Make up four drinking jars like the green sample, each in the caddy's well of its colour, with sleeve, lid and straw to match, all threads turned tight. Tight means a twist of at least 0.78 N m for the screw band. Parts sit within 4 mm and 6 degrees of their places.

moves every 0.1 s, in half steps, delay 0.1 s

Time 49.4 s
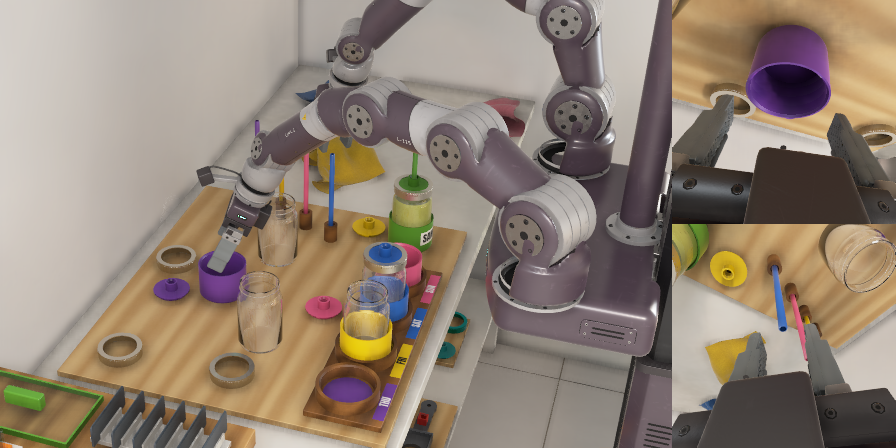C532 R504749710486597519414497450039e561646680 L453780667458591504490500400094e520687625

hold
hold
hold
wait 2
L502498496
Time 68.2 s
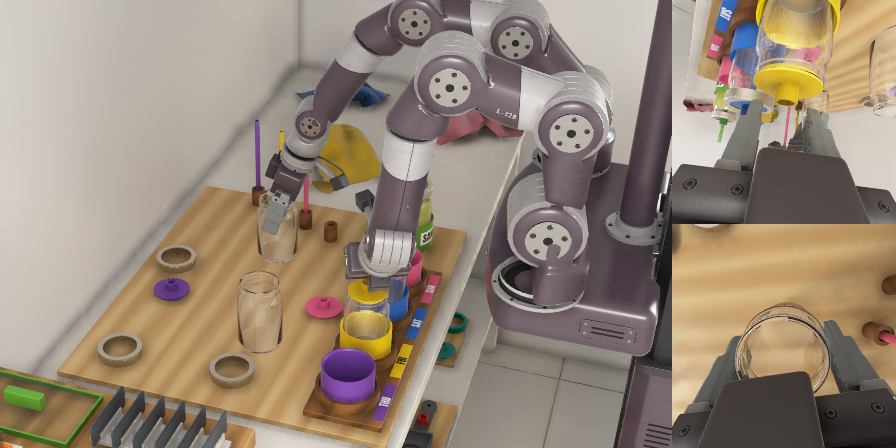C532 R478778694470595508524500597075e538668679 L518756621492571570401500488042e541648578

R589440464500496500500 L491474462450510493500
R601456458498494498500 L485484458446510495500
R607466454498494498500 L483490454446512497500
R609468453500494498500 L481492452446512499500
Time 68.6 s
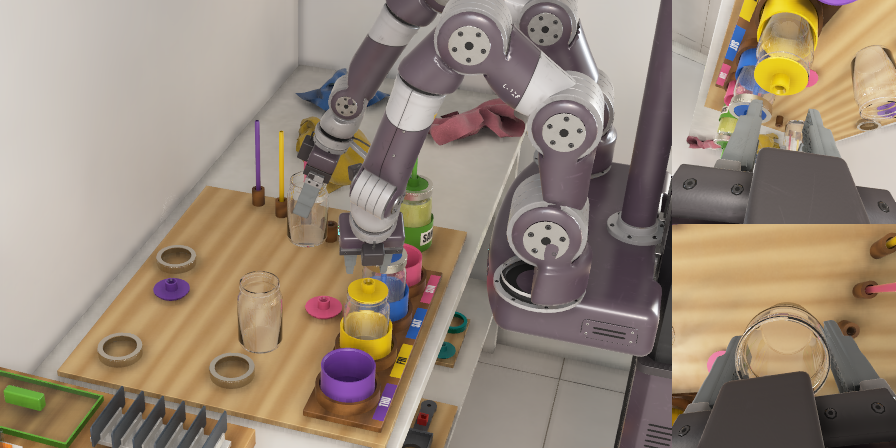C532 R495765687469595507521500598075e550652675 L516750614499590544400502495042e545635581

R611468453500492500500 L481494448446514503500
R611470455500492500500 L475492443450512507500
R609476453500490498500 L456486425470490519500
R601484454498490498500e549466479 L442482409491470532500e508494484
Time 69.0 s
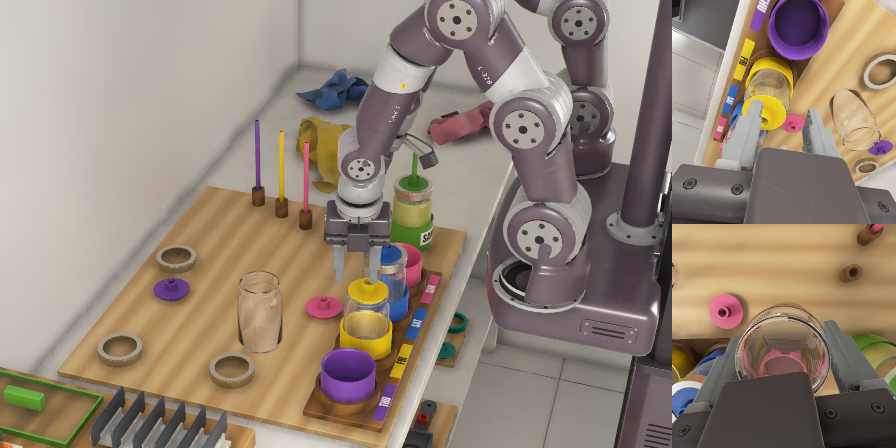C532 R517759678469595505516500599075e565641670 L511748603500600509400500504042e543630586

R575502462500492498500e518484486 L448482415501468532500e521490458
R547516475500494498500 L462486435503474526500e523496469
R522518491 L479492463502484516500e518502482
R508504498e498504500 L492496486e508502494
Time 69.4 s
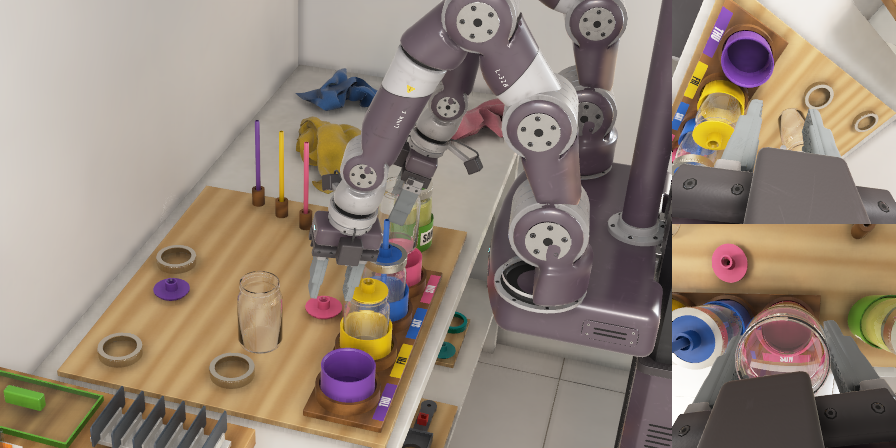C532 R533759671469595504510499599075e571638667 L501745587479598505403480484042e547628578

hold
hold
hold
hold
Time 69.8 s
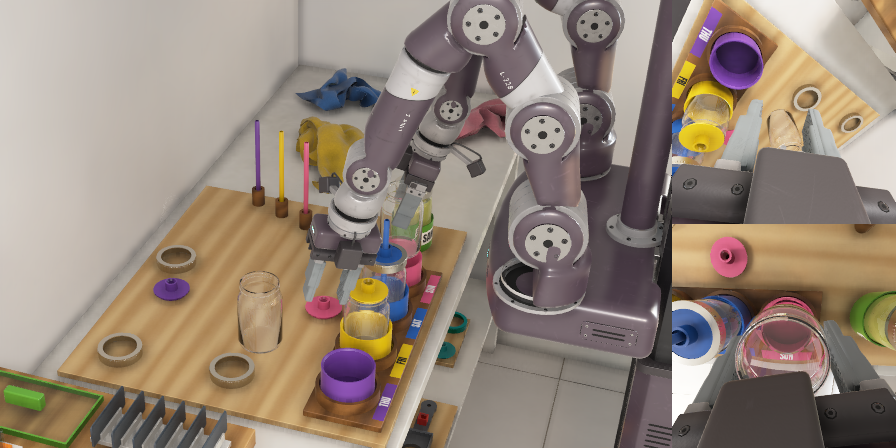C532 R534760671470595503510500600075e570638667 L500745586476597504404478481042e548628578

R504504498 L488506506498510502540
R504512498 L470514511496522504540
R502526498 L452526519492534506534
R500538500 L439532525490542508500
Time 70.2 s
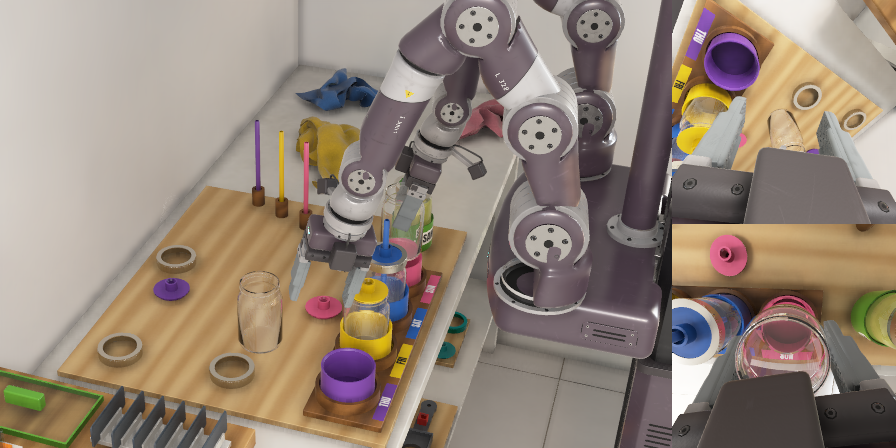C532 R535762670469595503510500600075e569639667 L497746587476597505404476489081e545630578

R500548500 L429536530490548510500
R502552500 L423538532488552512500
R504546498498500500500 L425540532488552512500
R504536498 L425540532488552512500
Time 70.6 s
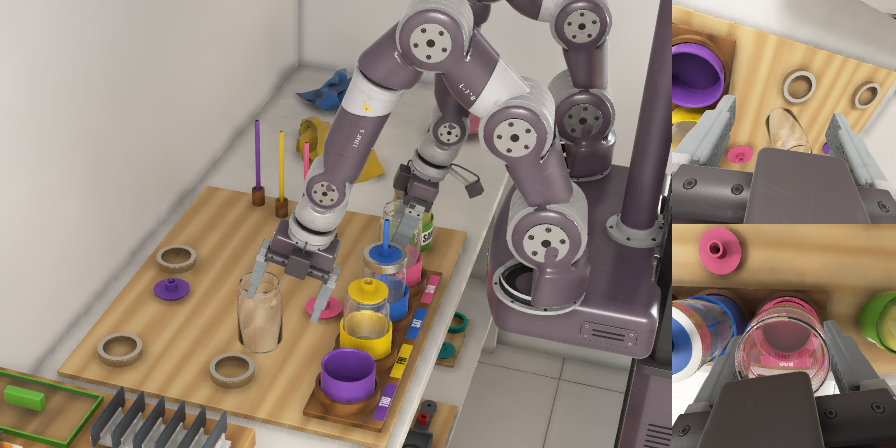C532 R534771670469595504510499600075e560647668 L482754592472596506407471523090e532637582

R504524498 L423540530486552512500
R504514500500500500513 L423538530486552512500
R502504500 L423538532486550514500
R502502500 L423538532486550514500
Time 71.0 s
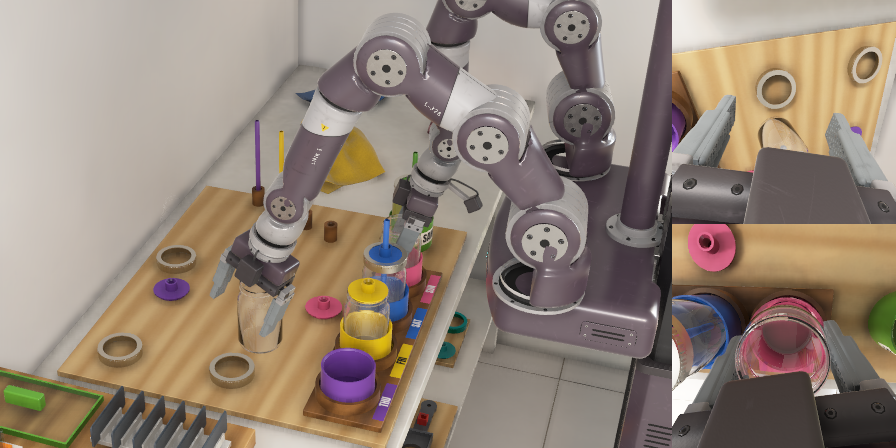C532 R534777670469595503510500599081e556653668 L466763599468594507425469558090e520648587

L423540532484550514500
L421540532484548514500
L421538532484548514500
R502494500 L423536530484548514500
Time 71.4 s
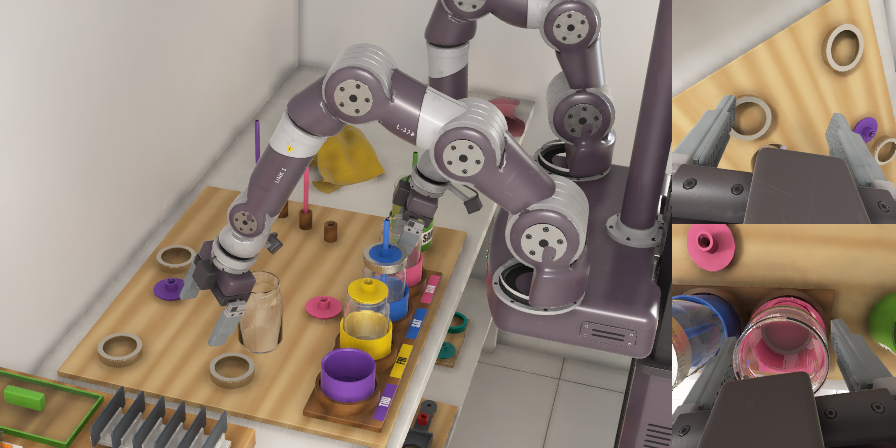C532 R534778670469595503510500599088e555653668 L450772606463592509453473584090e510661590

R502470500 L425538530484548514500
R502442500 L423538532482548516500
R504410500 L423538532482548516500
R500390498502496500500 L425536532482546516500
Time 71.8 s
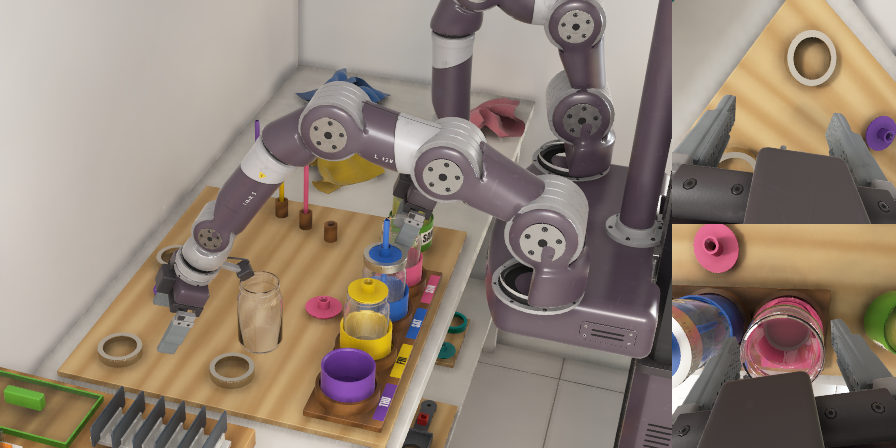C532 R534772670469595503510500600088e560648668 L433781612458590512487481597090e503677593

R482392490506480494500e578424486 L427534528482542516500
R459414477510460488460e542452485 L435532526482538514500
R427462460512436482460e474492483 L449526521486530512500
R407510448517416478460e420530480 L464520513492520508500
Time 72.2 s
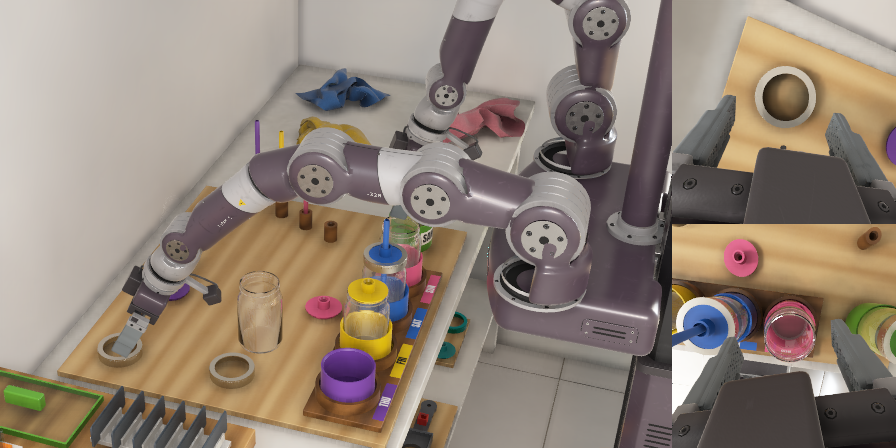C532 R530751668472596502496497600088e575633665 L418788618454588513519495598090e499696595

R403546446515410478488e391556475 L478506507496510506500
R411566450512414480500e387574475
R429586458508422482500e393588473
R445602467506432484500
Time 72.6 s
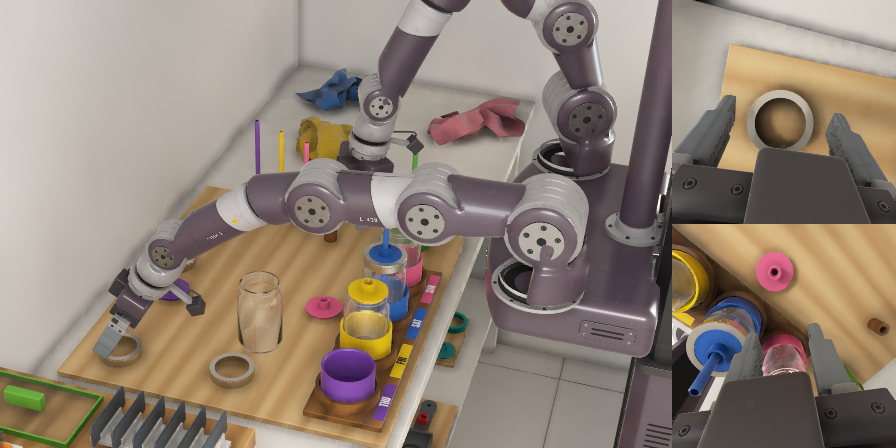C532 R511759658488599499439493579046e556643660 L413792620452587514528500596090e499706596

R461614477504446488500
R474614485502458492500
R488594492502472496500
R498568496500482498500 L504498500
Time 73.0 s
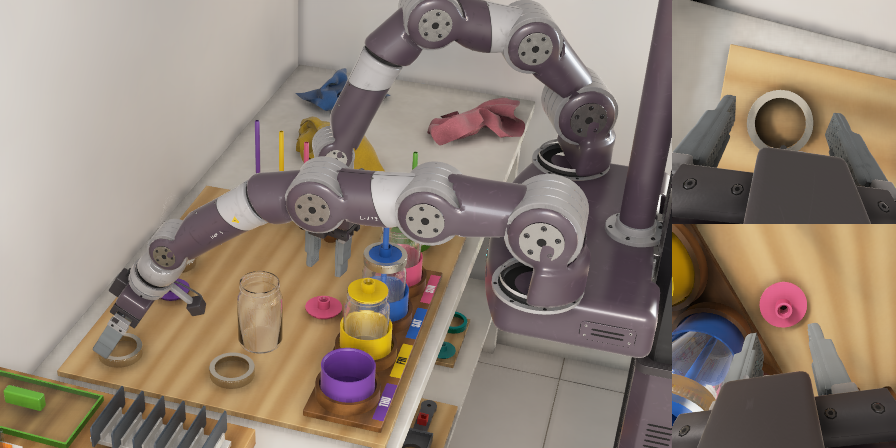C532 R502781653499600500412499548046e538663656 L413791620452587514528500596090e499706596

R502536498
hold
hold
R502498500500500500500
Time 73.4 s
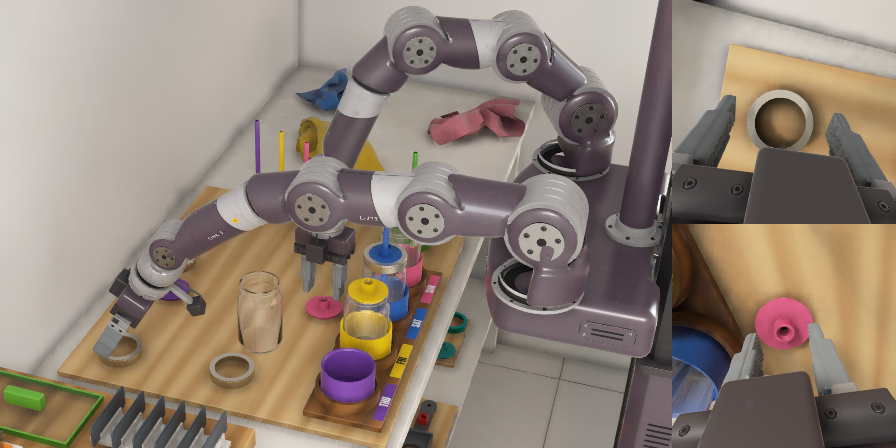C532 R501790652500600500409500541046e534671656 L413791620452587514528500596090e499706596

hold
R502500502
hold
hold
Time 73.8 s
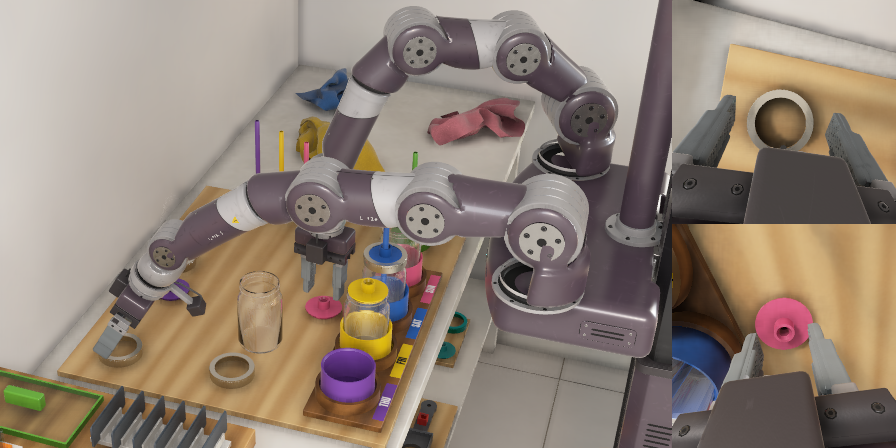C532 R501791652500600500409500541046e534672656 L413792620452587514528500596090e499706596

L504496500
L506494500
hold
hold
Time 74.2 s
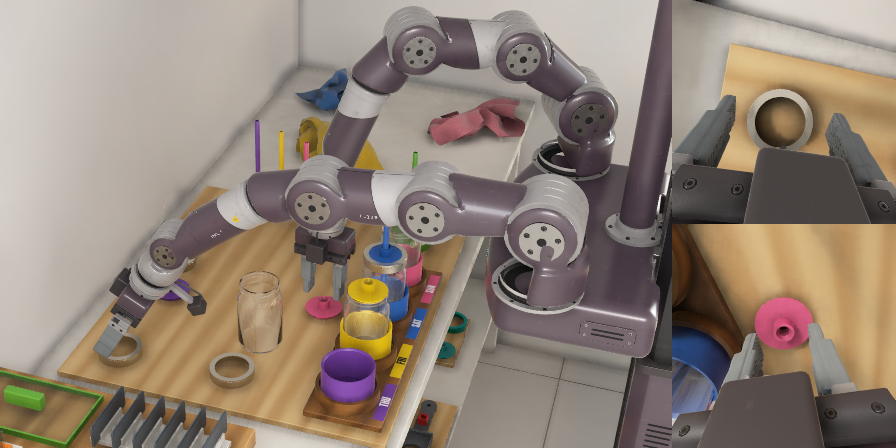C532 R501791652500600500409500541046e534672656 L413791620452587514528500596090e499705596

R502498500
hold
R502502500 L502504500
R502512500 L502512500
R502522500 L502520500
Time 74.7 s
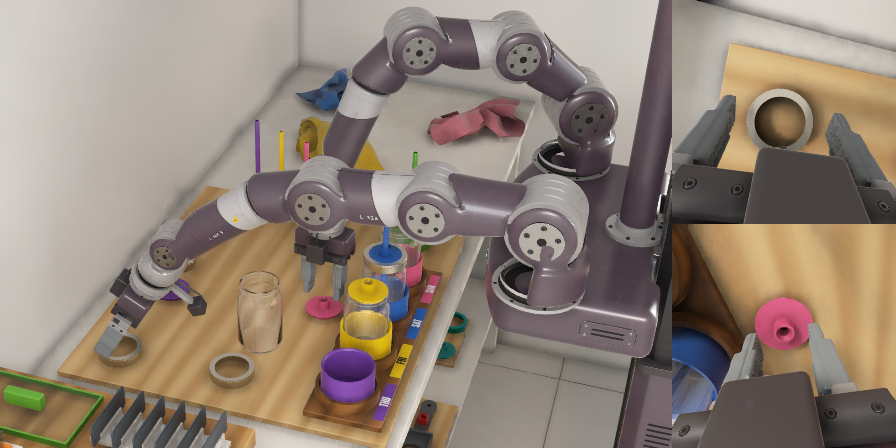C532 R501791652500600500409500541046e534672656 L413792620452587514528500596090e499705596

R502528500 L502526500
R502526500 L502528498
R502518500 L502518500
R504510500500500500469 L504508500500500502470
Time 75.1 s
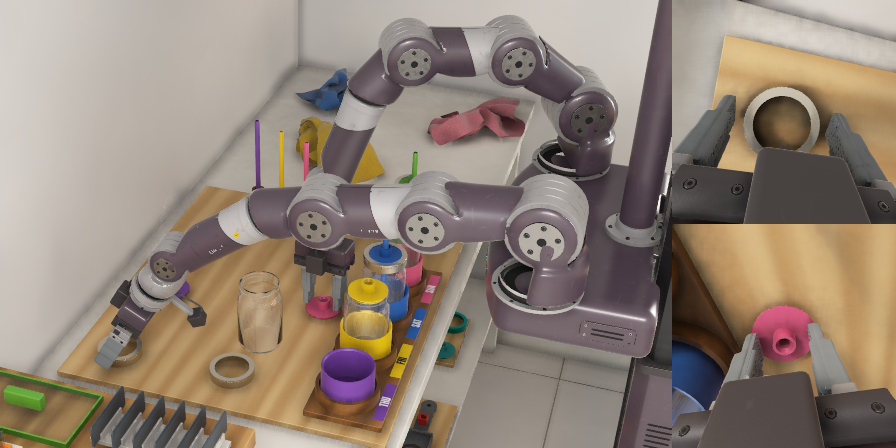C532 R501797652500600500409500541046e533676656 L413798620452587514528500596090e499712595

hold
hold
hold
R500488502 L504482500
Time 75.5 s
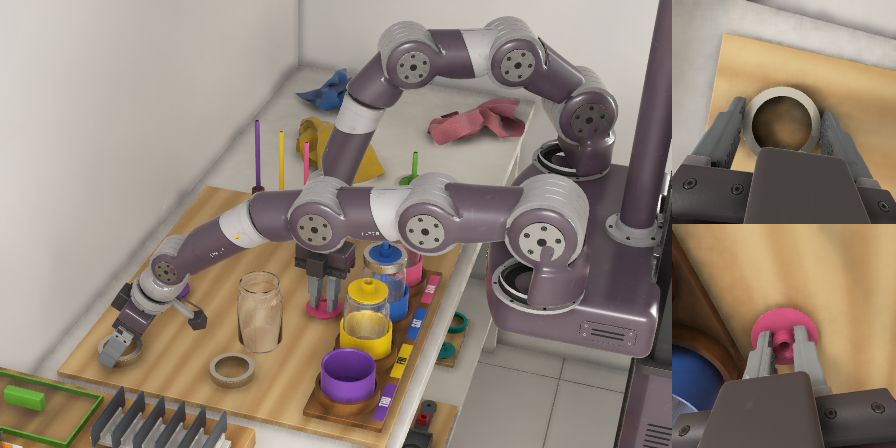C532 R501798652500600500409500541021e532678656 L413798620452586514528500596073e500714595

R500472502 L504454500
R502450500500500502490 L512418500
R504430500 L532392499500502498500
R504414500 L560386499
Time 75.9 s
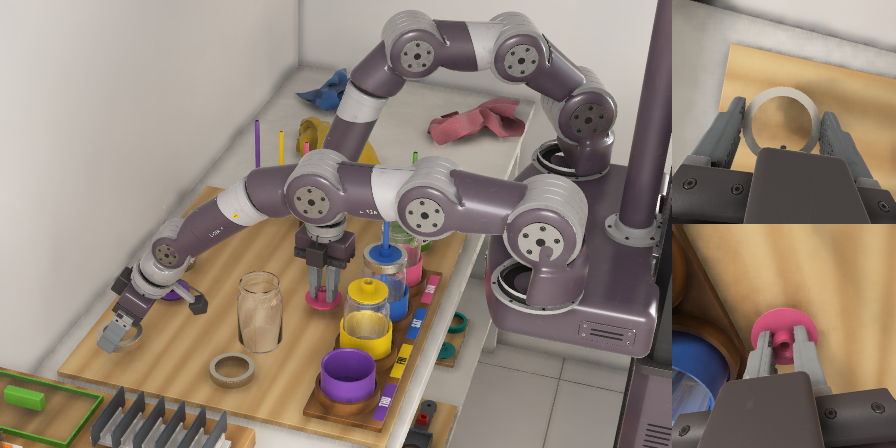C532 R501791652499600500409500541021e534673656 L415788620451586514528500596073e499702596

R504406502 L588400498498504498500
R502402502 L610420499498506500500
R504402502 L622438499500508498500
R518412508502502498500 L628452501500508498500
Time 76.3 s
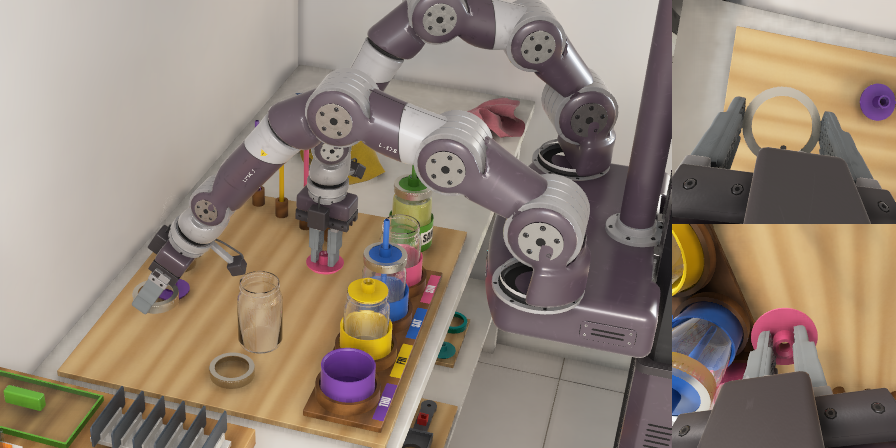C532 R501771652499600500409499541021e541659657 L433768620451586516532501595073e506671596

R544428521502506498500 L632464501500508498500
R565448534500508498500 L634470501498510498500
R579464542500510498500 L638472501498512498500
R585476546500512498500 L636474501498512498500
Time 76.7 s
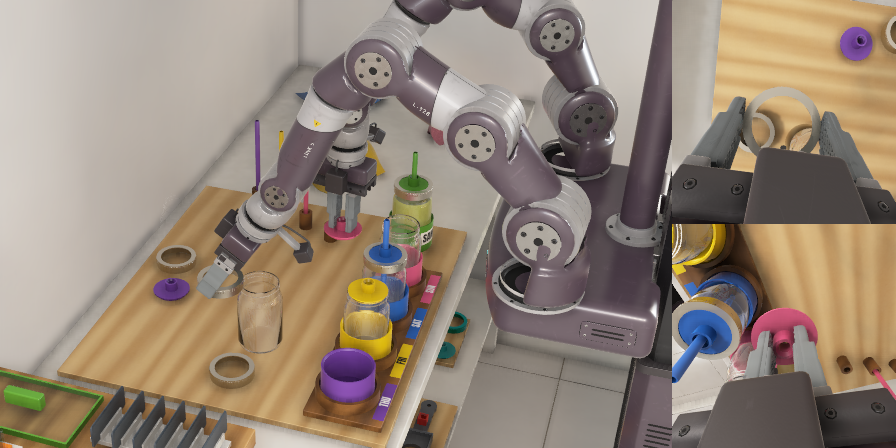C532 R511758657499600500410500544021e552646659 L460760620453586519538501593073e519652596

R587482546500516500500 L636474503500514498500
R583488542500516500500 L636474501500516498500
R579496540500516498500 L636474501500518498500
R563508531500514498500 L636478501500520498500
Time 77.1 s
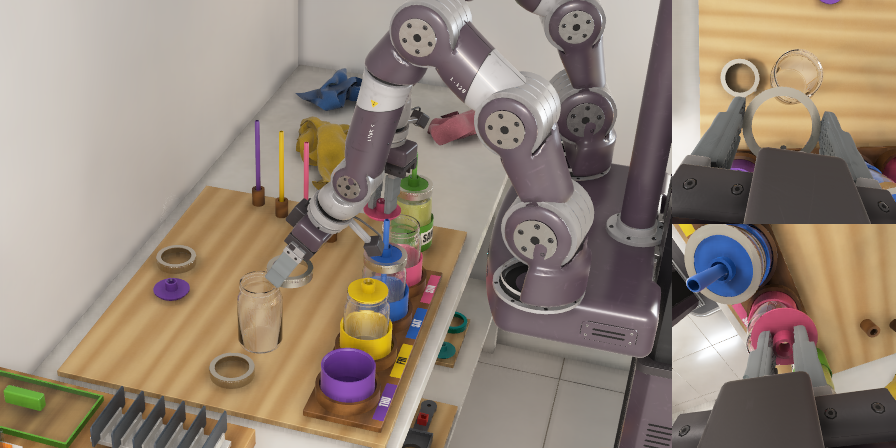C532 R528754666499600499416499554021e563638664 L488755620455586523547501588073e533641595

R540520521 L632480503500524498500
R520520510502504498500 L614494501500522498500
R508510502 L582516500500518496500
L548524501
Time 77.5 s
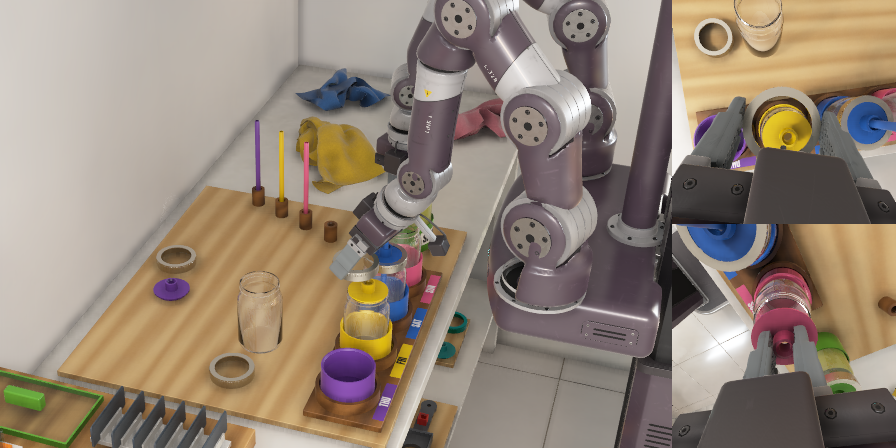C532 R535758670500600500419500558021e566637667 L513752620459586529559501581073e547634594

L520514500502506498500
L506502500502502500500
hold
hold
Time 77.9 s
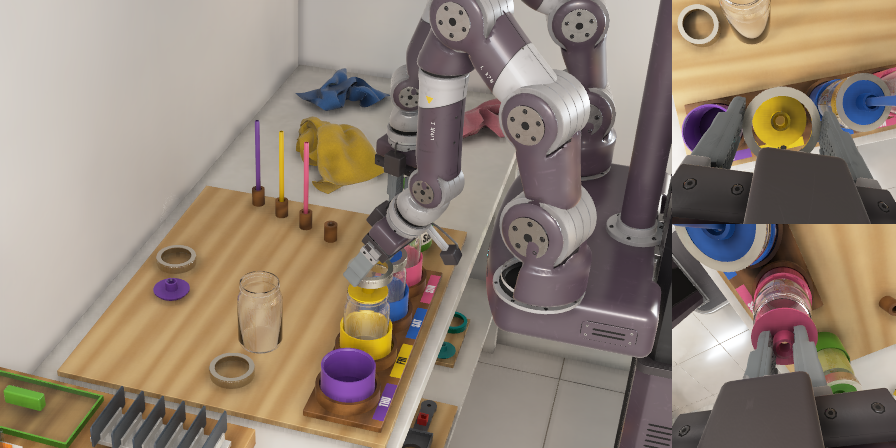C532 R535758670500600500419500558021e565638667 L517755620461587532562499578073e546636596

R502504498 L500512502
R502512496e494504500 L500526502e488524514
R500522496 L500536500
R500528498 L500538498
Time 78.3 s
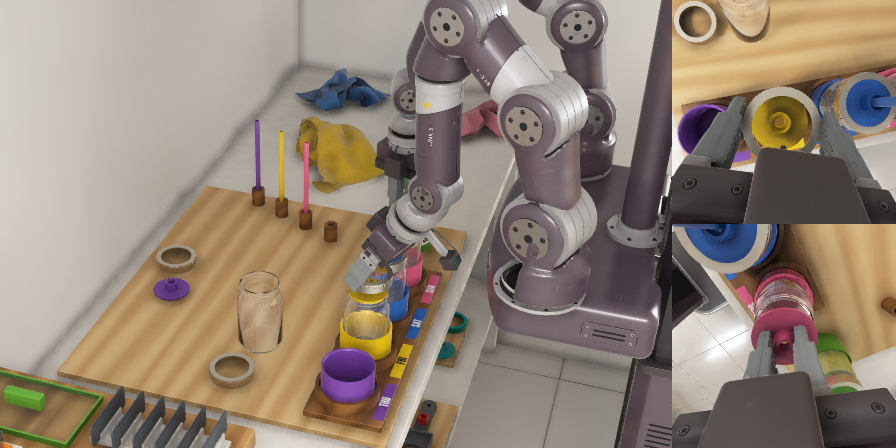C532 R535760670500600500419500558021e564638667 L517759620461587531562500578073e545638598

R500522498 L500530500
R502514500500500502521 L502520500498500500513
R502506500 L504508498
hold
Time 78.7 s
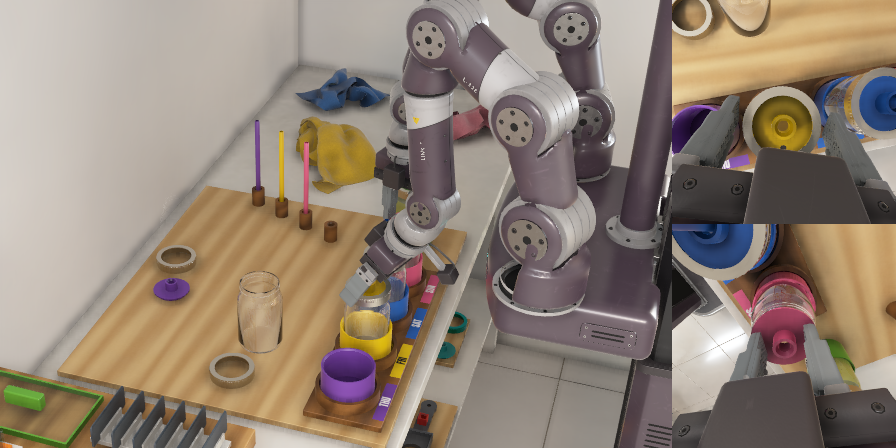C532 R535764670500600500419500558041e561641667 L516765620461587531562500578086e540645602

R502498498
R502492498 L500494500
R502468500e504496500 L500472502e533476473
R500440496500494500500 L496448506504504500500e553456451
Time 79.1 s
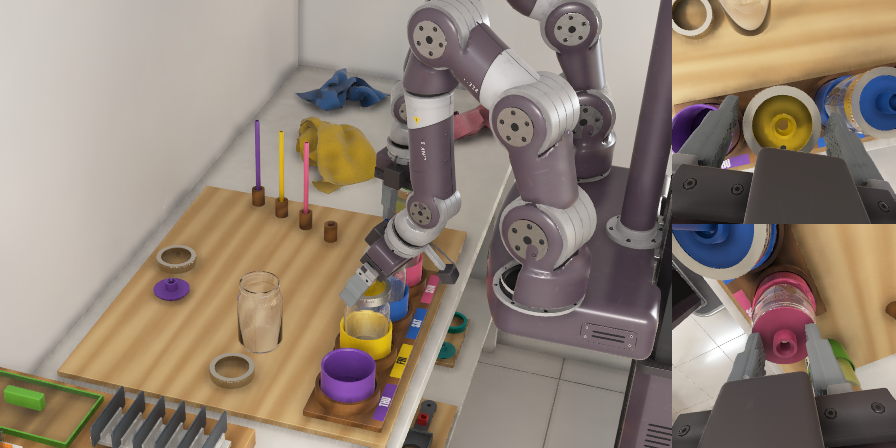C532 R535763669500600500419500558042e561641667 L516764620461587531562500578086e540645602

R497432474500462500500 L474442515510520500500e527462439
R489438452500428500540e545472473 L445450521518540500504
R480452434502406498540e531484469 L422466506524548509500
R474460423502396498527e519490466 L410482484530548521500
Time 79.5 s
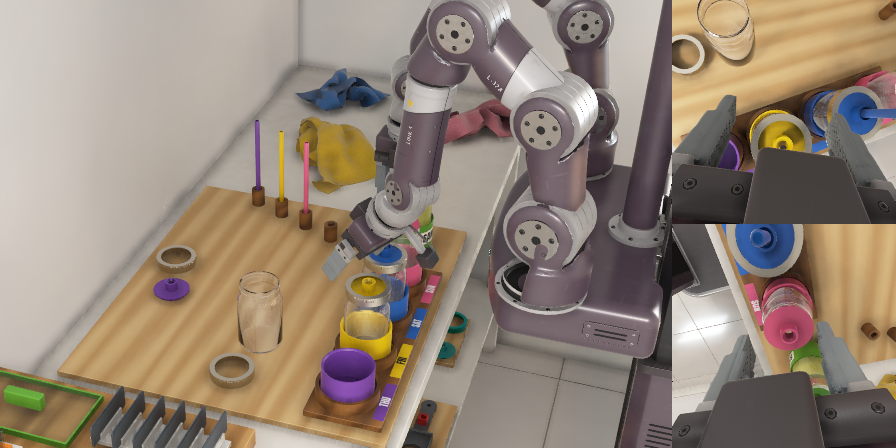C532 R533750663499600500404499528077e569634664 L509753623467583545576494565090e544638591

R474466417500392498500e507494466 L429492458533546527500
R474470413500392500500 L464496435533544525500
R476474409500390500500 L514498428534538519500
R478478409500390498500 L560498433538528515500
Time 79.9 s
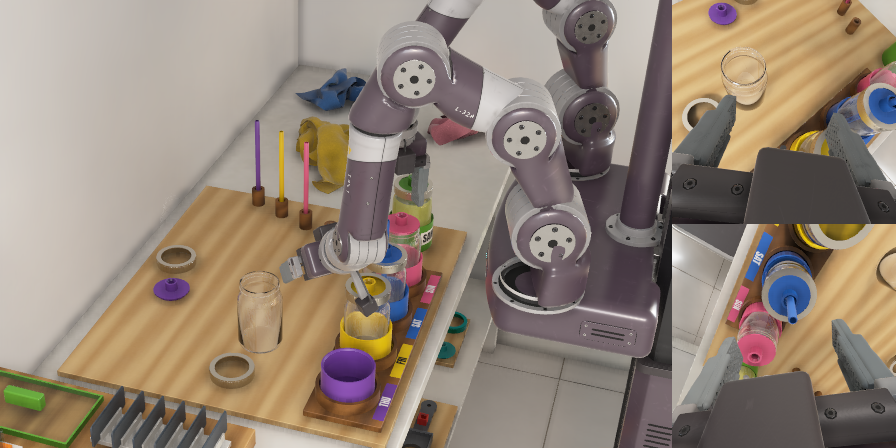C532 R527744646500600501412500453089e571632657 L496752614475564572593496536090e527645574

R476486411498390498500 L593508456542514515500
R476500413498390500500 L606524480542500521500
R476526419498392500500 L592554504530494517500
R478552425500394500500 L570584518514494508500
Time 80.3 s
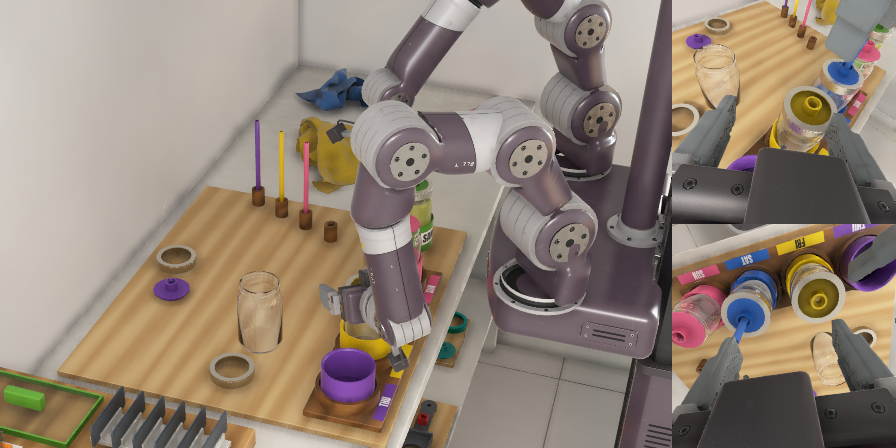C532 R522742628500600501472501404089e568635648 L515755605474538589596499529090e520661552

R483568448500418500500 L542590519
R491570472498448500500 L522576513
R498548490496474502500 L508546504
R504522498498490502500 L504518502
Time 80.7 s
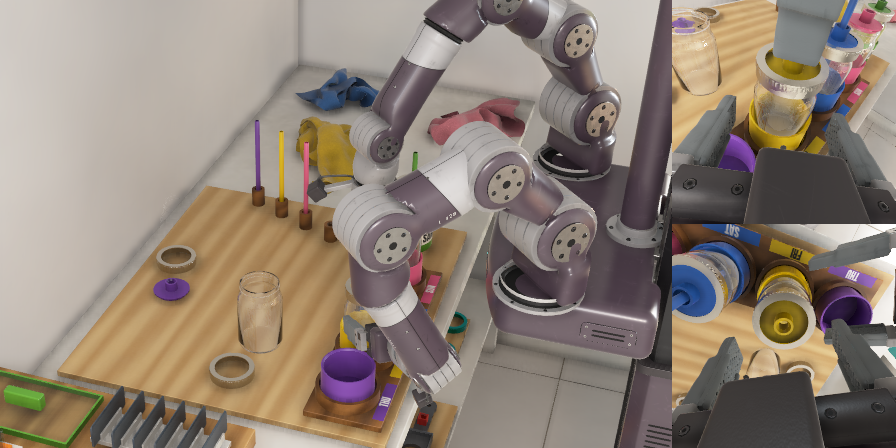C532 R519755618501600501522501402089e559644640 L522772608472533590595500530090e516687545

hold
hold
hold
hold
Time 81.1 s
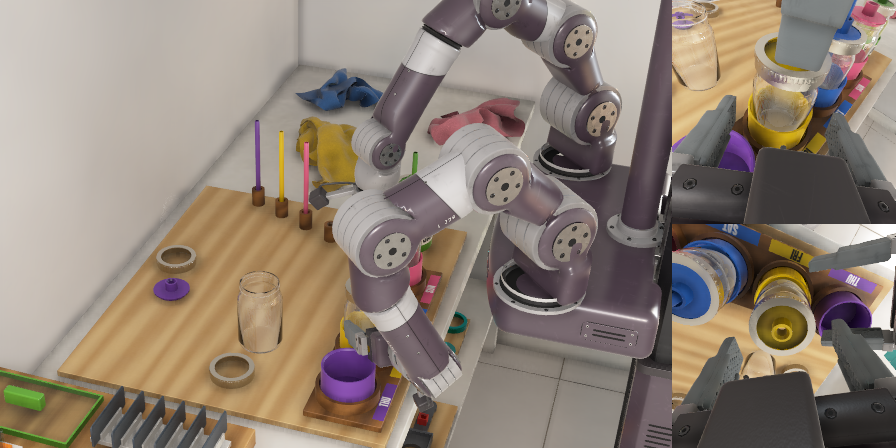C532 R519757618500600500524500403089e558645639 L522773608472534590595500530090e515689545

R500498502
L500500502
R502500502
R502500502
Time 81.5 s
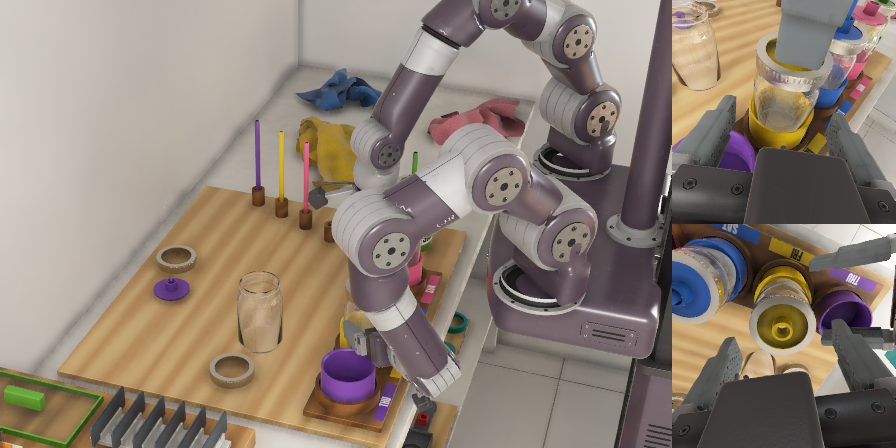C532 R519757618500600500524500403089e558645639 L521773608472534590595500530090e515689545

hold
hold
R502510502 L498504518
R502522504500502500500 L493510536500502502500
R502534504 L489516552
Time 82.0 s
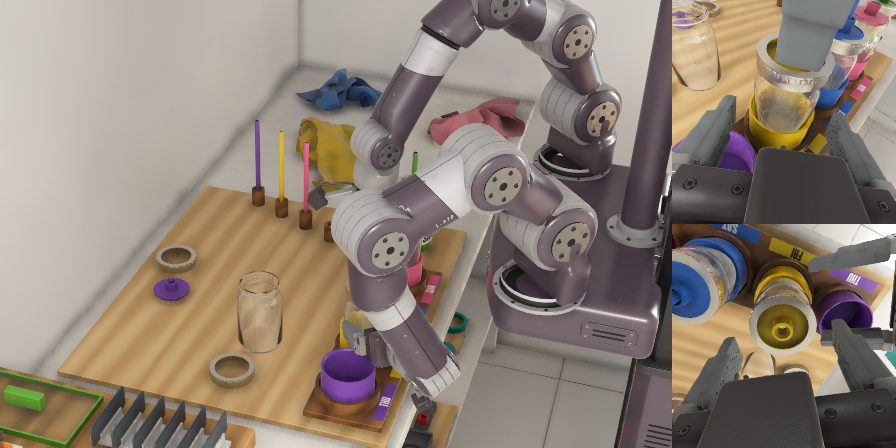C532 R519758618500600500524500403089e557646639 L521773609472534590595500530090e514689547

R500538502 L487518556
R502530502 L489514546
R504518500498500500470 L493508530500498500474
L498502514
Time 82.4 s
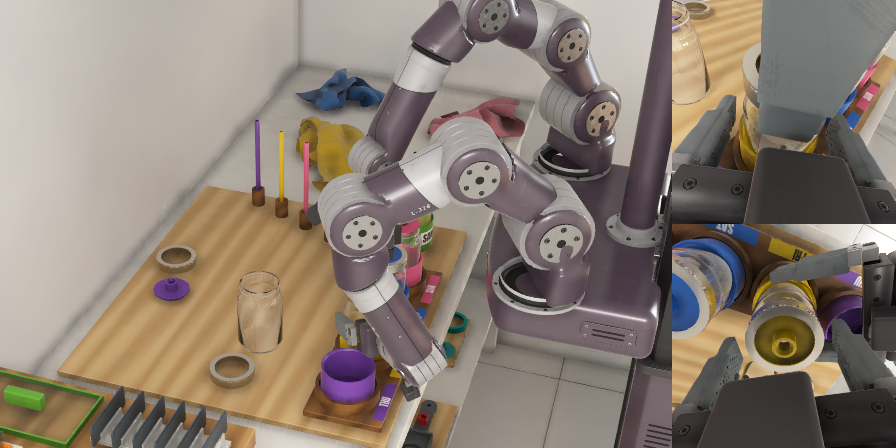C532 R519765619500600500523500403089e554650637 L518777620473534590596500529090e510693563

L502500506
R502500500
R502500500500504500500
R502500500500528500500
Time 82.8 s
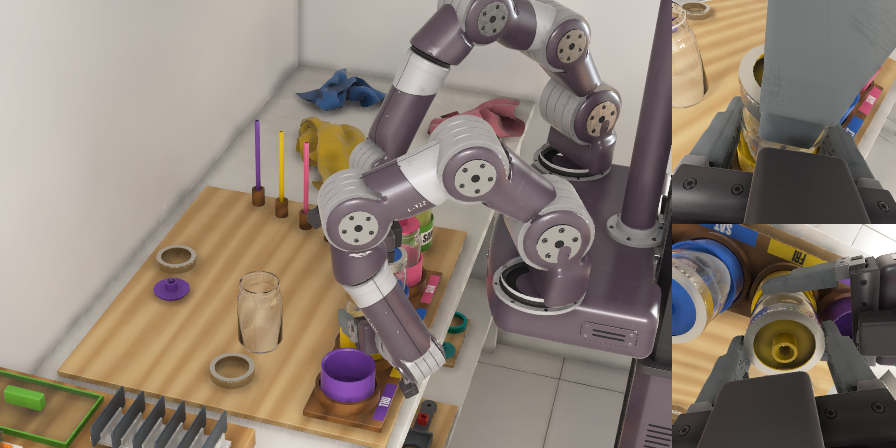C532 R519766619500600500523500403072e554651637 L518778621472534590595500530074e509694566

R502500500500556500500
R502500500500584500500
R502500500498602502500
R502500500498612502500
